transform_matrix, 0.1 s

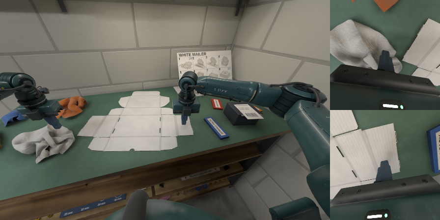R 479 -185 876, 3 -3 -100, -19 -98 2, 0. L 552 384 892, 4 -1 -100, -5 -100 1, 0. Base. Camera 114 -17 1246, 78 -16 -61, -20 -98 0
right matrix: 0.981 -0.194 0.029 0.479 -0.193 -0.981 -0.030 -0.185 0.034 0.024 -0.999 0.876; gripper: 0.000
left matrix: 0.998 -0.050 0.041 0.552 -0.049 -0.999 -0.008 0.384 0.041 0.006 -0.999 0.892; gripper: 0.000
base: 0.000 0.000 0.000

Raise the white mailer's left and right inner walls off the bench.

right matrix: 0.982 -0.189 0.019 0.466 -0.187 -0.979 -0.079 -0.207 0.033 0.074 -0.997 0.884
left matrix: 0.994 -0.096 0.046 0.553 -0.098 -0.995 0.035 0.364 0.042 -0.040 -0.998 0.892
